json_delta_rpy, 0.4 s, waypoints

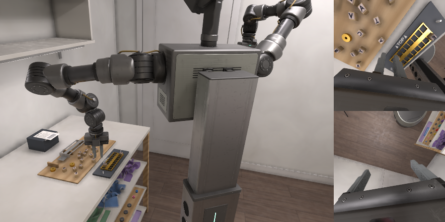R 418 -447 491, 0 0 -100, 0 100 0, 110. L 256 442 72, 0 0 -100, -12 -99 0, 21. Base. Camera -763 423 742, 87 -29 -39, -29 -95 4

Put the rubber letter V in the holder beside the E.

{"right": {"position": {"x": 0.6, "y": 0.3, "z": 0.0}}, "left": {"position": {"x": 42.3, "y": 51.0, "z": 0.9}, "rotation": {"roll": 0.0, "pitch": 0.1, "yaw": 47.2}}}
